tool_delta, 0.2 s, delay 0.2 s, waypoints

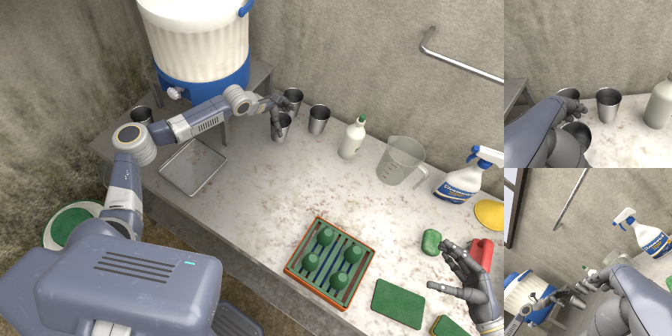R 435 735 196, -83 0 56, 56 1 83, 96, tips 15 -9 124, 21 102 125, 4 102 125, -12 103 121, -28 100 104. L 124 852 705, 51 84 -18, -36 2 -93, 96, tips 15 12 123, 21 -105 124, 4 -106 125, -13 -107 121, -28 -104 102. Base. Camera 1009, 1 85 52, 100 -1 0

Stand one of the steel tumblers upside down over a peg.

R500499500500500500499t500500500i500501500m500500500r500500500l500502500 L473460502505505489500t500500500i500500500m500500500r500500500l500500499 B500500500
